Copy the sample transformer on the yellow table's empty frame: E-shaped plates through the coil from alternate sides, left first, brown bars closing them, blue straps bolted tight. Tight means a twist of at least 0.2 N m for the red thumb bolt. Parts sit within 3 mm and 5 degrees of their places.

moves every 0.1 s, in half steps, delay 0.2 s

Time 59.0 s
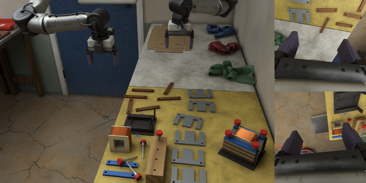C533 R460629504500600500599500483094e384590531 L541628536500600500401500516094e602597589

hold
B500500503
B500499510
B500498519
B500497530
B500496540
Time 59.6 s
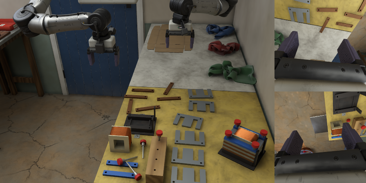C533 R463629504500600500599500486094e386590529 L543628538500600500401500514094e602597593

B500495549
B499494557
B499493564
B499492570
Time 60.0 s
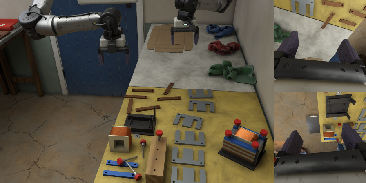C533 R476629505500600500600500499094e396590520 L551628550500600500400500501094e602597612

B498492576
B498491580
B498491583
B496491584
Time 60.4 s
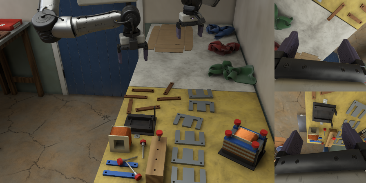C533 R496629512500600500598500521094e414590509 L560628572500600500402500479094e596597643

B495492585
B496492584
B496492582
B495493579
